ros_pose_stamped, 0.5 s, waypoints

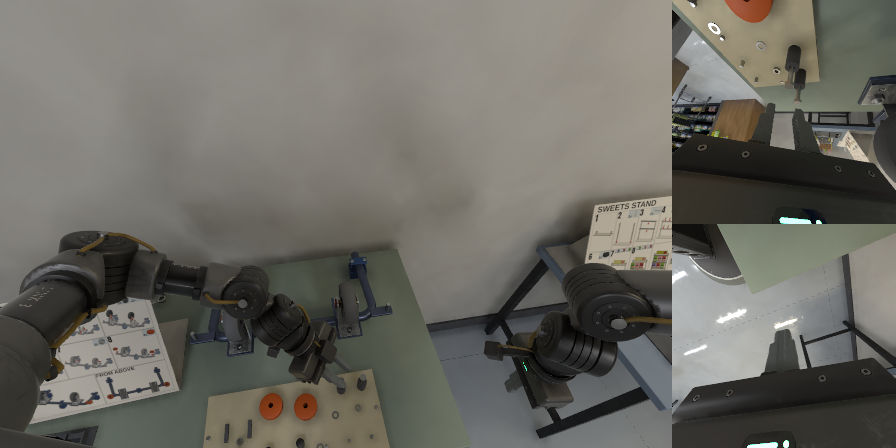R 360 -300 167, 0 0 -100, 99 17 0, 0. L 346 32 115, -13 -63 -77, 98 -21 0, 26. Base. Camera 129 12 816, 68 10 -73, 15 -99 0
right_pose: {position: {x: 0.3595, y: -0.2996, z: 0.1673}, orientation: {x: -0.643, y: -0.766, z: -0.001, w: 0.001}}
right_gripper: {position: 0.0000}
left_pose: {position: {x: 0.3461, y: 0.0324, z: 0.1146}, orientation: {x: 0.730, y: 0.591, z: -0.266, w: 0.216}}
left_gripper: {position: 0.0256}
base: {forward: 0.0000, left: 0.0000, turn_left: 0.000}

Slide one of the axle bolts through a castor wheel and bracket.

right_pose: {position: {x: 0.3597, y: -0.2999, z: 0.1671}, orientation: {x: -0.643, y: -0.766, z: -0.001, w: 0.001}}
left_pose: {position: {x: 0.3467, y: 0.0330, z: 0.0798}, orientation: {x: 0.731, y: 0.591, z: -0.265, w: 0.216}}
